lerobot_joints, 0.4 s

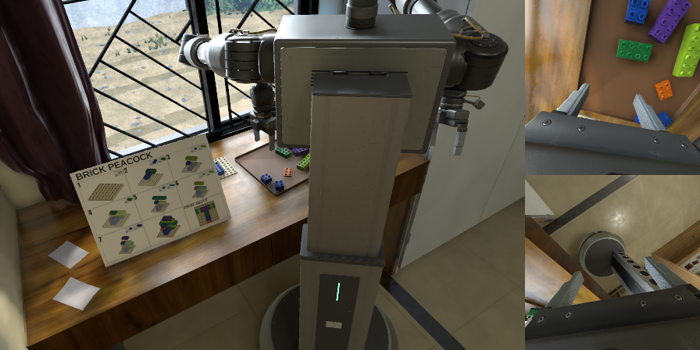R joints 103 -21 136 140 46 -1 -128, 251 -313 217, -35 1 -94, -87 -37 32, 110. L joints 74 42 -110 107 -63 -21 -69, 421 293 84, 0 0 -100, -66 -75 0, 79. Torso joints 843. Base. Camera -810 65 924, 77 15 -63, 15 -99 -5
{"right_j1.pos": 103.1, "right_j2.pos": -20.6, "right_j3.pos": 135.8, "right_j4.pos": 140.1, "right_j5.pos": 46.3, "right_j6.pos": -1.0, "right_j7.pos": -127.9, "right_grip.pos": 100, "left_j1.pos": 73.6, "left_j2.pos": 42.1, "left_j3.pos": -109.9, "left_j4.pos": 107.3, "left_j5.pos": -63.5, "left_j6.pos": -20.6, "left_j7.pos": -68.7, "left_grip.pos": 72, "t1.pos": 842.8, "forward.pos": 0.0, "left.pos": 0.0, "turn_left.pos": 0.0}

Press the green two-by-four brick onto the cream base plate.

{"right_j1.pos": 103.2, "right_j2.pos": -20.6, "right_j3.pos": 135.8, "right_j4.pos": 140.2, "right_j5.pos": 46.3, "right_j6.pos": -1.0, "right_j7.pos": -127.9, "right_grip.pos": 100, "left_j1.pos": 73.1, "left_j2.pos": 31.2, "left_j3.pos": -109.3, "left_j4.pos": 98.2, "left_j5.pos": -63.5, "left_j6.pos": -18.4, "left_j7.pos": -61.9, "left_grip.pos": 72, "t1.pos": 842.1, "forward.pos": 0.0, "left.pos": 0.0, "turn_left.pos": 0.0}
